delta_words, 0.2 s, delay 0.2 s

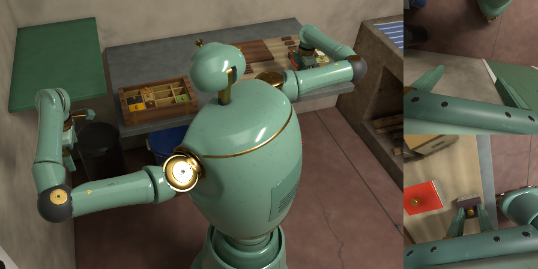R 427 1060 1382, 0 100 0, 28 0 -96, 27. L -419 896 789, 0 100 0, 18 0 -98, 110. Base. Camera 1124, -1 72 69, 100 2 0

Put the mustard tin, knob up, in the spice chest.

R near 1 tipaway 0 close 27 L right 0 B500500500
